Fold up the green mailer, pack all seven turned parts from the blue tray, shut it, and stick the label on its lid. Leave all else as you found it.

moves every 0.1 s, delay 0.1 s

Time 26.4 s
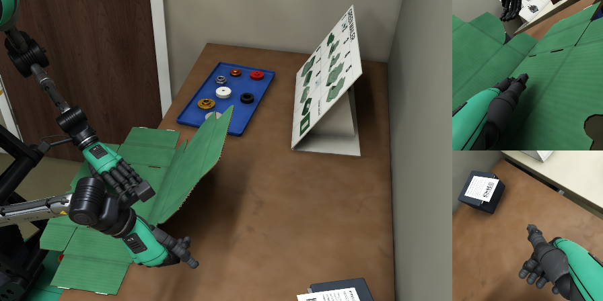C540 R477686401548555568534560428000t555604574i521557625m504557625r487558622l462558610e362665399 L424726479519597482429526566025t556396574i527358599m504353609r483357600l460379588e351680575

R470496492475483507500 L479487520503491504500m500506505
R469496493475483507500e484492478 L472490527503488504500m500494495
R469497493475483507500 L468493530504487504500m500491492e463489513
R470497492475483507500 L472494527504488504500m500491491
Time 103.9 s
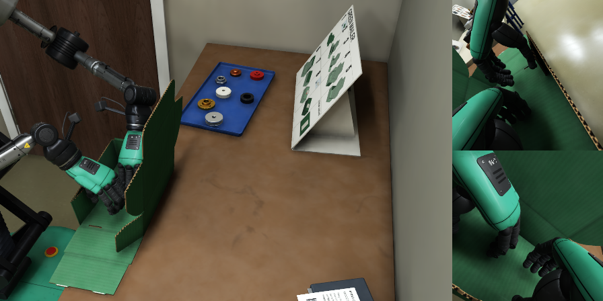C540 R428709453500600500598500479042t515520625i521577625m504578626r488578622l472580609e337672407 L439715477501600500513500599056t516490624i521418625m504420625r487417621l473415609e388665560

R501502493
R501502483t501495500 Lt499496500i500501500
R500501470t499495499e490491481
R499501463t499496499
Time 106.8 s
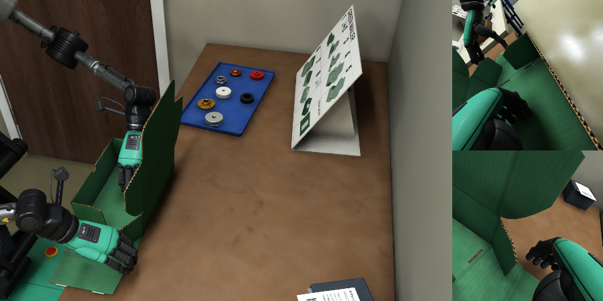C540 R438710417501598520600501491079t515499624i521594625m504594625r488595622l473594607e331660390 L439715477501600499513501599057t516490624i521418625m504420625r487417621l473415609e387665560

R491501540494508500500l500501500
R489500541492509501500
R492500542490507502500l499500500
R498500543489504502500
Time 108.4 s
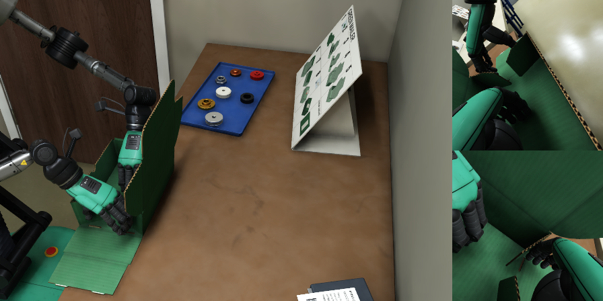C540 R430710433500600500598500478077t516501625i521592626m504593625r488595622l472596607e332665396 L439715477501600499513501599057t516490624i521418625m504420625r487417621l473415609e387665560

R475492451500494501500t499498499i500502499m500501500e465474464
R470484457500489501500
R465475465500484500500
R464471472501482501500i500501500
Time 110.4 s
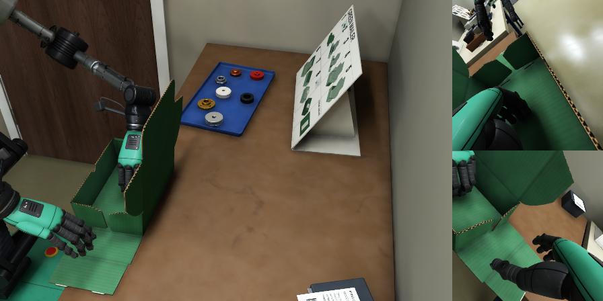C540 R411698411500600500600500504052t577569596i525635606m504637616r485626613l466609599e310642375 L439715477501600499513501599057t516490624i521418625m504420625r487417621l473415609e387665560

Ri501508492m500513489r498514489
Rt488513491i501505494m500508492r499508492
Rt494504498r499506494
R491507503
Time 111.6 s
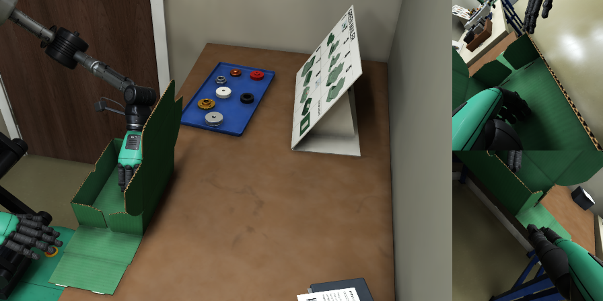C540 R379721425507600501600493505030t555604574i527643597m504654602r482645598l461620588e295633374 L439715477501600499513501599057t516490624i521418625m504420625r487417621l473415609e387665560

R496543507500497496500
R510536503500497497500
R521521498500497497500
R526507495500497498500
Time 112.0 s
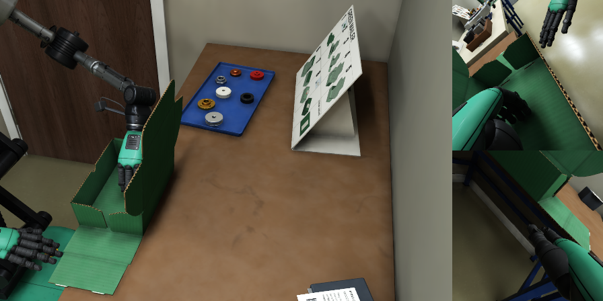C540 R380735426512599501599488509030t556604574i527643597m504654602r482645598l461620588e292646380 L439715477501600499513501599057t516490624i521418625m504420625r487417621l473415609e387665560

R527499494
R522491495500498500500
R514481496500497500500
R507474498500496502500
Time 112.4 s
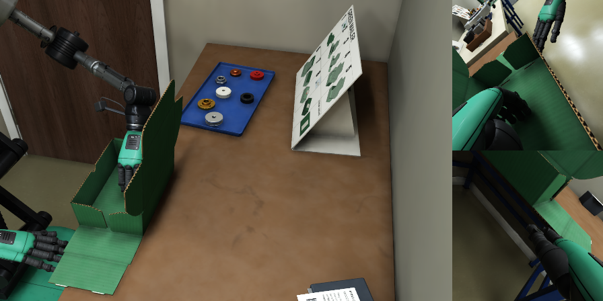C540 R388731424513599501598487512029t556604574i527643597m504653603r482645598l461620588e297646378 L439715477501600499513501599057t516490624i521418625m504420625r487417621l473415609e387665560

R504470499500496505500m500501498
R505469501499495508500m499501498
R506468503498493509500
R508469503498490510500m499502498
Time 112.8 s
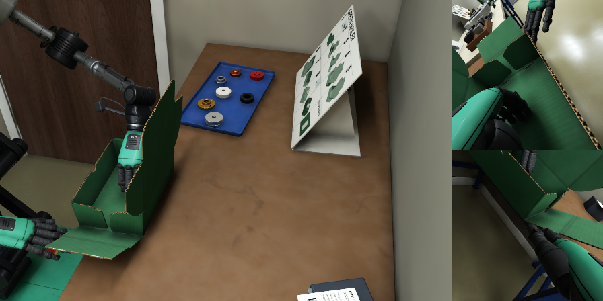C540 R389719425503600500598497520028t556604574i527640600m504653602r482645598l461621588e301637374 L439715477501600499513501599057t516490624i521418625m504420625r487417621l473415609e387665560

R510471501498485510500m500501499
R513476499498480509500
R515481497497478508500i501505495
R517486495497477506500i502505495
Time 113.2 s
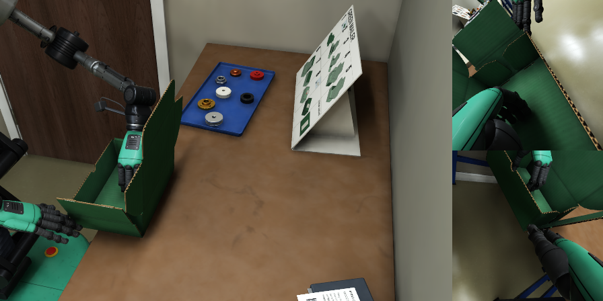C540 R393710424490599495590511543029t556604574i525641599m504654602r482645598l461621588e307636373 L439715477501600499513501599057t516490624i521418625m504420625r487417621l473415609e387665560

R519489493498476505500i503505494
R521491493499476504500i503502497
R522494493499476503500i503502497
R518499488499479501500i504504494
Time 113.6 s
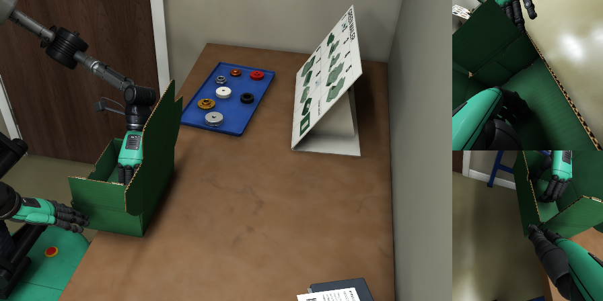C540 R400706420487598488570517569028t556604574i525640600m504654601r482645598l461621588e316640375 L439715477501600499513500599057t516491624i521418625m504420625r487417621l473415609e387665560

R511503480500485500500i504506492
R502505468500491500500i503506493
R493504456
R487502448i501503496
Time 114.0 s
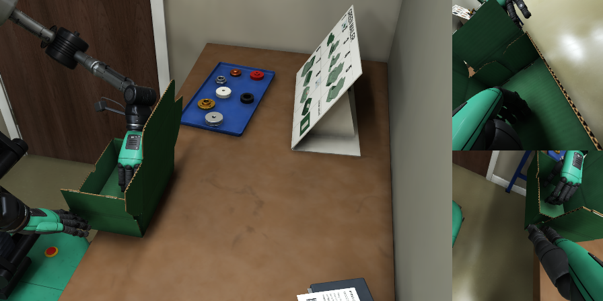C540 R401707408489598486559518579031t556604574i529646593m504654602r482645598l461621588e315639374 L439715477501600499513501599057t516490624i521418625m504420625r487417621l473415609e387665560

R484500444i499500500
R487500455i498497504
R494500477
hold
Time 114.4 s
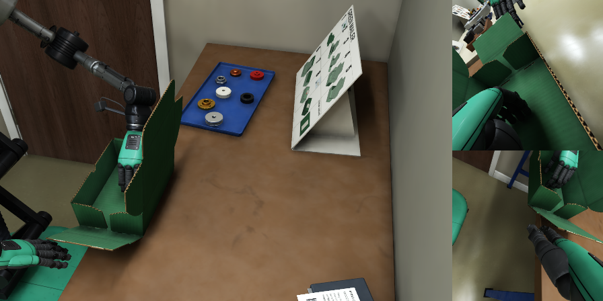C540 R396706391490598486559517579030t556604574i527645595m504654602r482645598l460621588e309633372 L439715477501600499513501599057t516490624i521418625m504420625r487417621l473415609e387665560

R502501500
Ri500499501
Rt504498501l500501499
Rt524479509i498496504m500497503r500499501
Rt529447525i496492507m500492505r502499500l501502498
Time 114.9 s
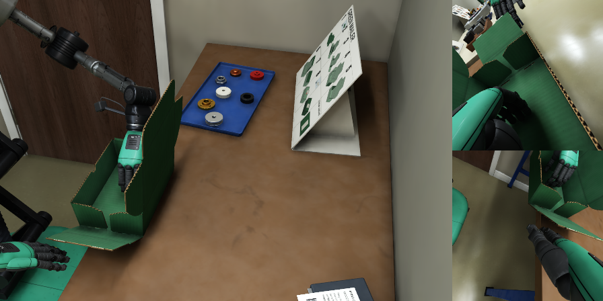C540 R396706391490598486559518579031t559602575i527643597m504653602r482645598l460621587e310633372 L439715477501600499513501599057t516490624i521418625m504420625r487417621l473415609e387665560

Rt508415537i495490507m500482506r504492505l504502497
Rt465400531i496490506m500483503r504491504l507503497
Rt435413509m500490500r503490504l507502497
Rt445447494i499498502m500495499
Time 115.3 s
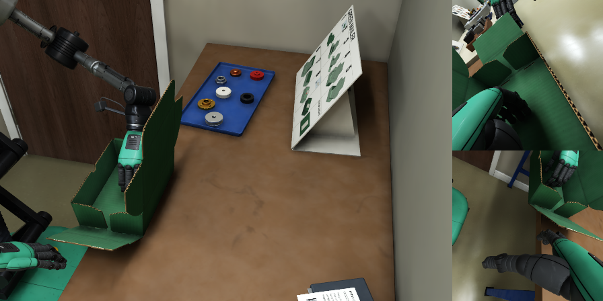C540 R396706391490598486559518579096t560503617i521631606m504634609r486636603l466623586e310633372 L439715477501600499513501599057t516490624i521418625m504420625r487417621l473415609e387665560

Rt470475489r501497501
Rt490491493
hold
R502501500502500499500t499502500i500496503m500497503r500497503l502497504
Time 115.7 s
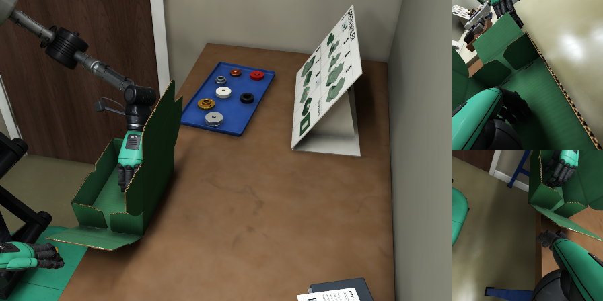C540 R396706391489598486559518579096t516465608i521630607m504630608r488631604l470623586e310633372 L439715477501600499513501599057t516490624i521418625m504420625r487417621l473415609e387665560

R507502500508501494500t499508507i500490508m500492508r500491508l502492508
R512504499515504488500t499511509i500487510m500488510r500488510l502489511
R515504499519505484500t500510507i500487509m500487509r500487509l501490509e494500500
R516505498520506483500t500507504i500487508m500487508r500487508l500490508e495506502
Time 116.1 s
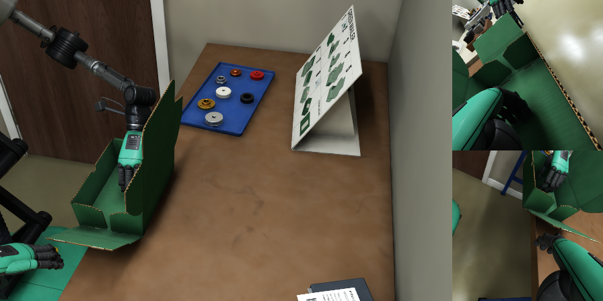C540 R399707392501600500562500578096t515473614i521619616m504621617r488621613l472613596e308633372 L439715477501600499513501599057t516490624i521418625m504420625r487417621l473415609e387665560

R517505499520506483500t500505503i500488507m500488507r500487507l500490507
R517506501520505484500t500504503i500489506m500488505r500489505l500490506
R518504503518503484500t500504502i500488503m500488502r500489502l501492504
R520503506517500485500t500506504i500490502m500490501r500493501l500497502
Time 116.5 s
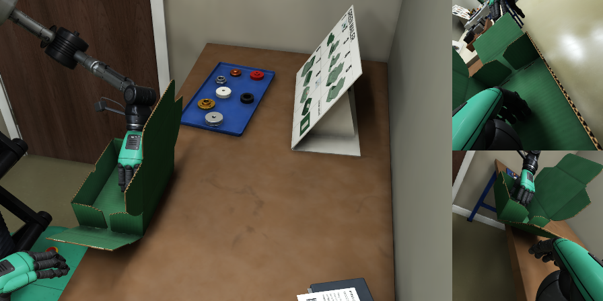C540 R406708392525593526563464569096t515480619i521604625m504605625r488605621l472600604e307641375 L439715477501600499513501599057t516490624i521418625m504420625r487417621l473415609e387665560

R523501511516497487500t500508504i500495500m500495500r500494500l500499501
R526499516515494488500t500510504m500497500r500496500e525539522
R525497519513493489500t500510502i500501500m499500500l500499501e528534523
R522496522512493491500t500508502i500496501m500497500e527529523
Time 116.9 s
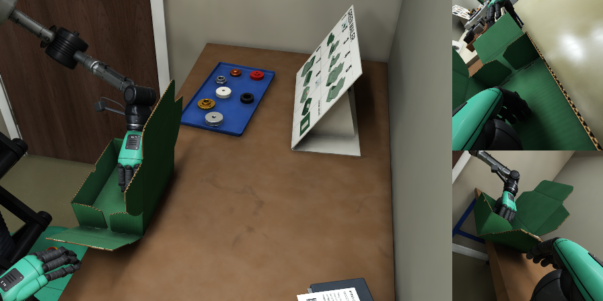C540 R415708398539579547550439561092t515490624i521597625m504597625r488598621l472597606e316656384 L439715477501600499513501599057t516490624i521418625m504420625r487417621l473415609e387665560

R519493523510494492500t500503500i500499500m500499500e522520519
R515491526509495493500t500504501m500499500
R512489527509495494500t500514501i500496500m500497500
R511489528509495495500t501522501i500490501m500495500
